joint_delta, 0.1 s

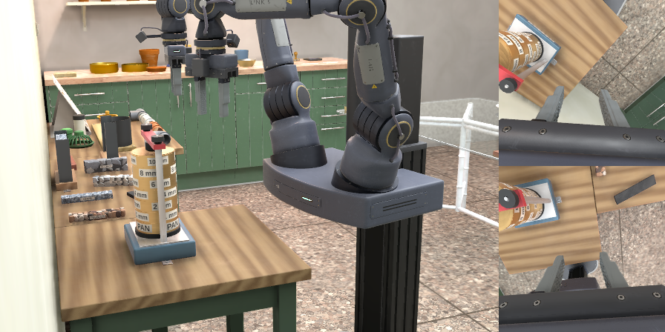R joints -23 2 -17 98 -20 83 26, 379 -267 375, 0 0 -100, -30 -95 0, 50. L joints -1 28 38 81 -33 89 -116, 453 93 374, 0 0 -100, -39 92 0, 50. Torso joints 528. Base. Camera 1042 1254 589, -49 -84 -25, -86 51 -2

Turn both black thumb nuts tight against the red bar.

R503489498509497502482500 L505489497509505501512500 B500500500
